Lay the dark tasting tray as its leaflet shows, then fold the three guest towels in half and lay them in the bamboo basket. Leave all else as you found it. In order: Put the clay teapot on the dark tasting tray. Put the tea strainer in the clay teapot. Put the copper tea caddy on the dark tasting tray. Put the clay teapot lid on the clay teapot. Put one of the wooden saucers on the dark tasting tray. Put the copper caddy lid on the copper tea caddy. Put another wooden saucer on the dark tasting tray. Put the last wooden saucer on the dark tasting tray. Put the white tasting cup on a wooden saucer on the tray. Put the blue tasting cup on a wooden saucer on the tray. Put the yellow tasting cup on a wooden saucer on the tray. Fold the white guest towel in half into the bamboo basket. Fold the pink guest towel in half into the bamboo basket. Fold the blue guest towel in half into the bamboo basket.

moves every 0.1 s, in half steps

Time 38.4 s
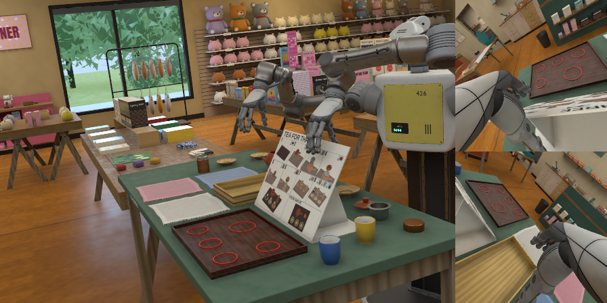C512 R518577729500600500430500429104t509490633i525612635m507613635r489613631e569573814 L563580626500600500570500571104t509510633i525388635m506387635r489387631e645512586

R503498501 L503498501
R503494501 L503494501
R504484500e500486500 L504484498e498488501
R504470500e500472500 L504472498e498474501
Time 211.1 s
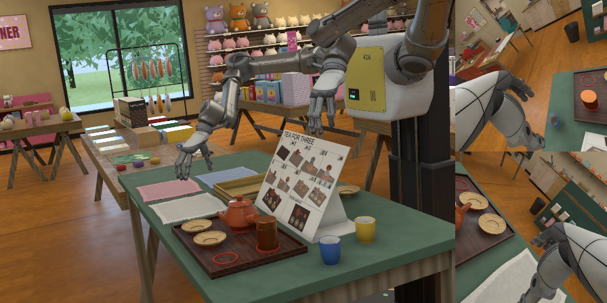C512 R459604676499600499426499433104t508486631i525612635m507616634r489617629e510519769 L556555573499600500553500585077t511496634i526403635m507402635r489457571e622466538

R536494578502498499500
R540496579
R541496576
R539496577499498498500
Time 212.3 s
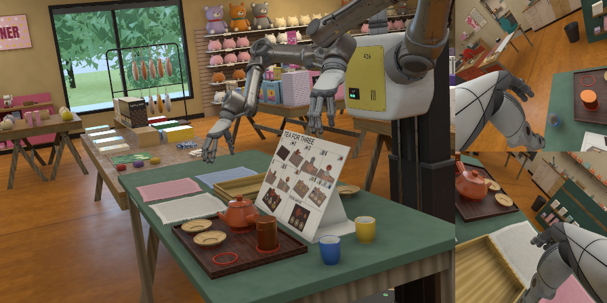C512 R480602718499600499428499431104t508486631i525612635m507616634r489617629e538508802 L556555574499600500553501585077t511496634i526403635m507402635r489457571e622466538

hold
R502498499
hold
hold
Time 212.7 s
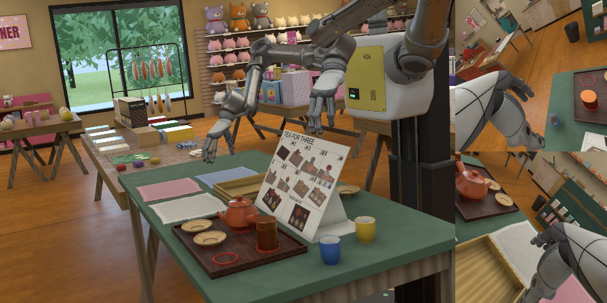C512 R480602718500600499428499431104t508486631i525612635m507616634r489617629e538508802 L556555574499600500553501585077t511496634i526403635m507402635r489457571e622466538

R504498498
hold
hold
R504498498
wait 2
Lt500502500i500497500
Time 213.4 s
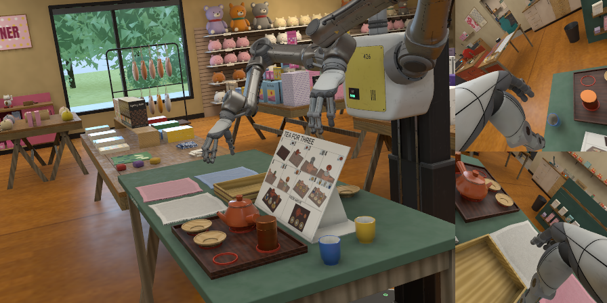C512 R480602718500600499428499431104t508486631i525612635m507616634r489617629e538508802 L556555574499600500553501585077t511496634i526403635m507402635r489457571e622466538

Lt498512499i500485496m500492498r499500506
Lt496527494i499474490m500480494r498490528
Lt496535487i499467483m500464484r497452548
Lt497530484i499471482m500466482r497412534
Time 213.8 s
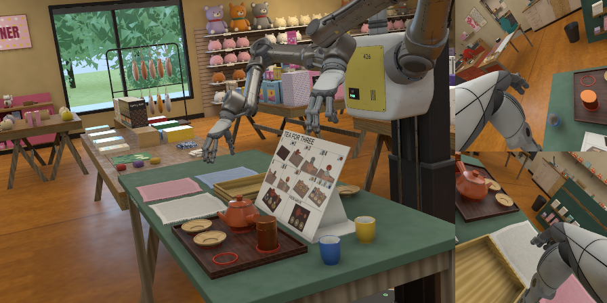C512 R480602718500600499428500431104t508486631i525612635m507616634r489617629e538508802 L556555574499600500553501585104t507523628i525372623m507375625r486432614e622466538

Lt498519487i499481486r499414508
Li500490492m500489491r503447489
Lr503481491
Li500499499m500497497r502493496
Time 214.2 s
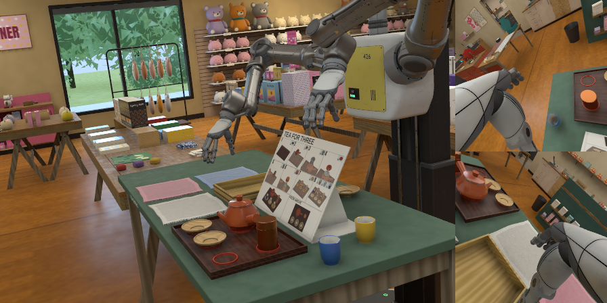C512 R480602718500600499428499431104t508486631i525612635m507616634r489617629e538508802 L556555574499600500553501585104t506531623i525358612m507358613r489359610e622466538

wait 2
Lt500502497
hold
B494500500
B482499500
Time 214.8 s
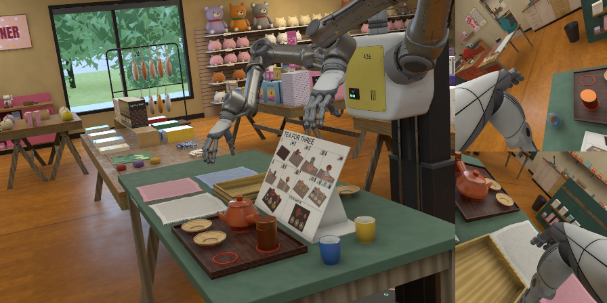C512 R481603718500600500428500431104t508486631i525612635m507616634r489617629e539508802 L556555574500600500553500585104t506539615i525358612m507357612r489357609e623466538

L509498501500500500500 B469497500
L515494504 B458496500
B448496499
B441496499
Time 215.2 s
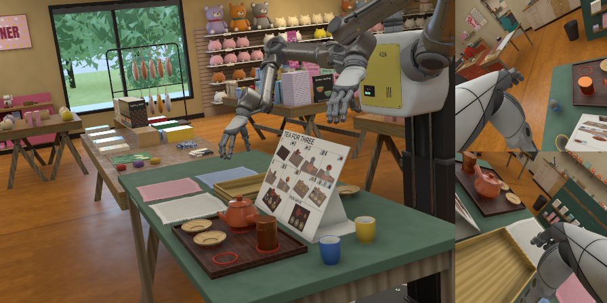C512 R497602726500600499428500431104t508486631i525612635m507616634r489617629e555507810 L572555582500600500553500585104t506539615i525358612m507357612r489357609e638466545

B438496500
B437495500
B441495499
B447496499
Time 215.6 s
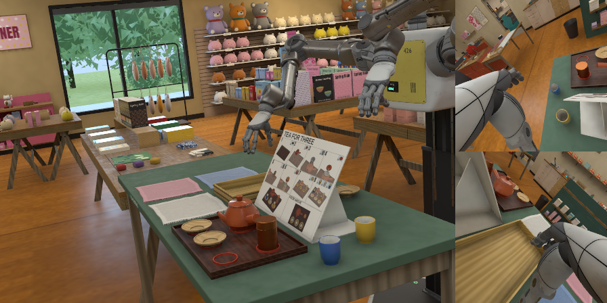C512 R524602739500600499428499431104t508486631i525612635m507616634r489617629e578508822 L599555595499600500553500585104t506539615i525358612m507357612r489357609e661466557

B455497500
B466498500
B480499500
hold
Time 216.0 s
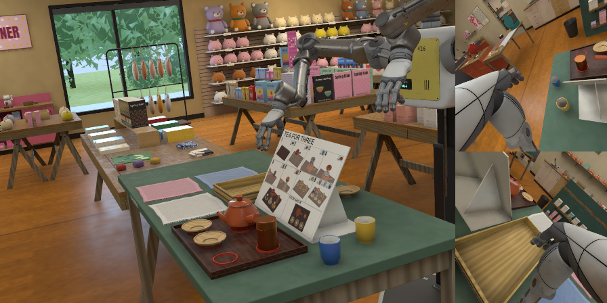C512 R535602745499600499428499431104t508486631i525612635m507616634r489617629e592508828 L610554600499600500553501585104t506539615i525358612m507357612r489357609e674466564

hold
hold
hold
L511494504
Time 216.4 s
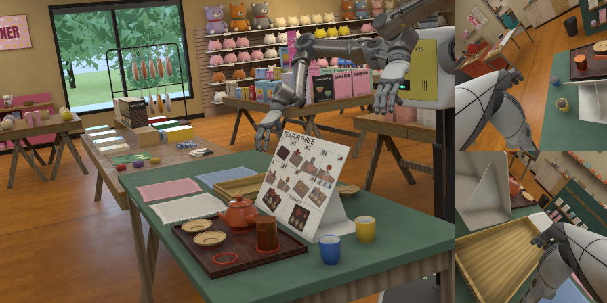C512 R534602744500600500428500431104t508486631i525612635m507616634r489617629e592508828 L609555600500600500553500585104t506539615i525358612m507357612r489357609e675466564

hold
hold
hold
hold
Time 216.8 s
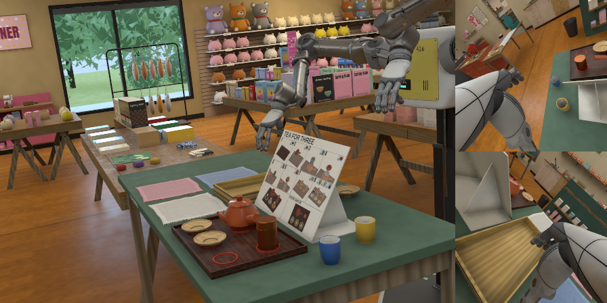C512 R534602744500600499428500431104t508486631i525612635m507616634r489617629e592508828 L609555600500600500553500585104t506539615i525358612m507357612r489357609e675466564

hold
R515498496t500504502i500498501m500497502r500498501 L502510519500506500500t500499501i500502503m500503503r500503503
R529498492t501507503i500494501m500494502r500494502 L499522539500512500500t500495503i500506506m500506506r500506506
R538500488t501510502i500491500m500491501r500491502 L493534560500516500500t501492507i500509509m500509509r500510509
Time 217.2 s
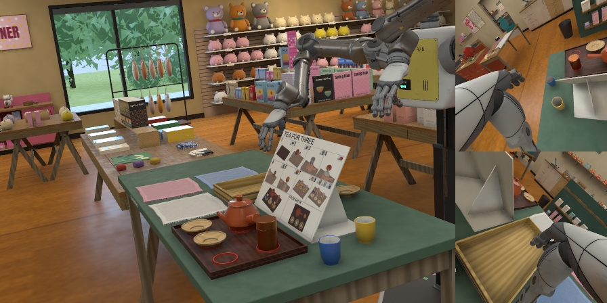C512 R538602743500600500428499431103t509490633i524608636m507612635r489613631e593508829 L608558605500600500558500582104t506537616i525362616m507361616r489361613e670466565

R543502484t502511501i500491500m500489500r500490501 L489540570501520502500t501490509i500511509m500510509r500511509
R545502483t501508500i500497499m500495500r500494500 L488544575501522502500t501488509i500511509m500511509r500511509e405504538
R547502482t500502500i500498500m500495500r500495500 L490544574500522500500t501489506i500511508m500511508r500511508e403508544
R549500481t500502500m500496500r500496500 L493542575500522500500t501490504i500511508m500511508r500510507e404516545
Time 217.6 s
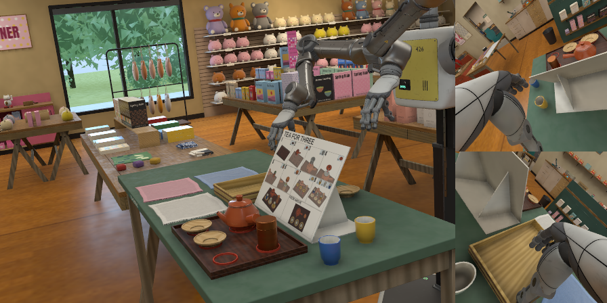C512 R546603740500600500427499431087t510500634i524602635m507604635r489605631e594510830 L606567619500600499568501573104t507525626i525373626m507373626r489373623e650466573

R549500481t500503500i500497500m500498500 L493544575503522501500i500506504m500505504r500505503e408522548
R549502481t500500499i501500500m500499500 L492544573503522501500i500504503m500505503r500504503
R549502481t500501500i500499500m500499500 L490544574501522502500t500498500i500502501m500502501
R549502481i500501500 L489546572501522502500t499508497i500503501m500503501
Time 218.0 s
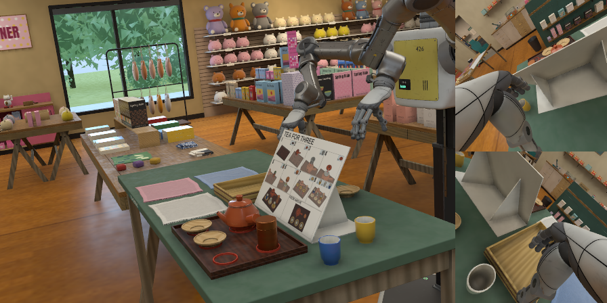C512 R557603735499600499428499431084t510501634i525600635m507601635r489602631e594512830 L603578638499600500581501559104t508518629i525381631m507380632r489380628e630472585

R547502482 L487546571503520501500t499500500i500505502m500503501
R544502481 L488544564501518502500t500498501i500499500m500500501
R540502483e477488482 L489540557501516502500m500499500
R541508485e461466465 L488542558501516502500i500498499
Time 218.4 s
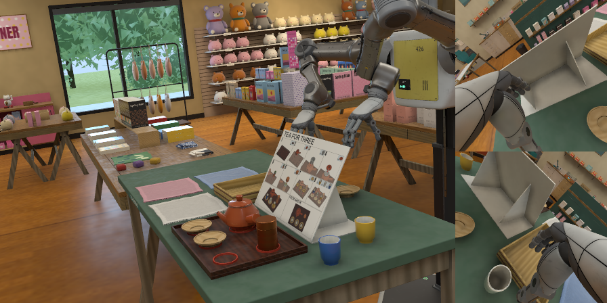C512 R565604732500600499428499431083t511502634i525600635m507601635r489602631e591514828 L600586650499600500587501549104t508518629i525381632m507381632r489381628e615481598

R540512483e453464457 L485544561501518502500t500499500
R538522486e457484462 L484548565501520502500
R528532490e466508471 L484548570501520502500
R517532495 L484548570501520502500
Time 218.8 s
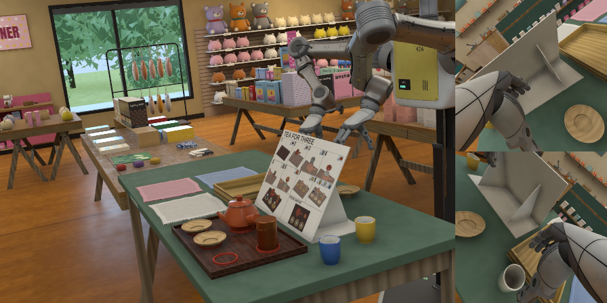C512 R572609729499600499428499431083t511502634i525600635m507601635r489602631e583511821 L596597664499600500593501536104t508517629i525381631m507381632r489381628e605491611

R510526498 L484550570501520502500
R504514498 L484552565501520502500
R504506498 L487556560501518502500e477548553
L490564548501514502500e481554547
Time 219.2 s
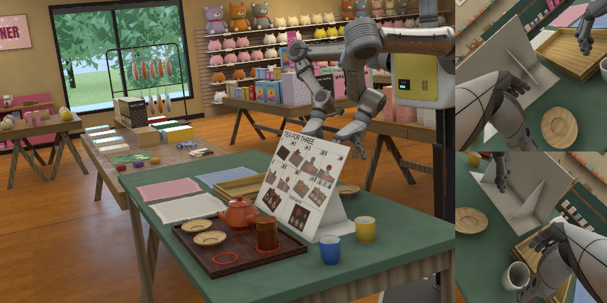C512 R573613729500600500428500431083t511502634i525600635m507601635r489602631e581514820 L592610681498600500598502521104t508517629i525381631m507381632r489381628e599502623

L493574534503510501500
L497568519503506501500
L500550504
L502530499
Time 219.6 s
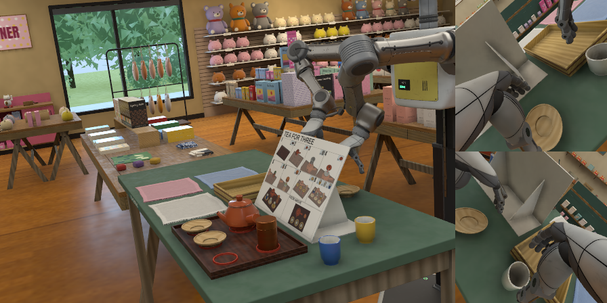C512 R573613729500600500428500431083t511502634i525600635m507601635r489602631e581514820 L591622685498600500598502517104t508517629i525381631m507381632r489381628e597514629

L503512497
hold
hold
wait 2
L503498497
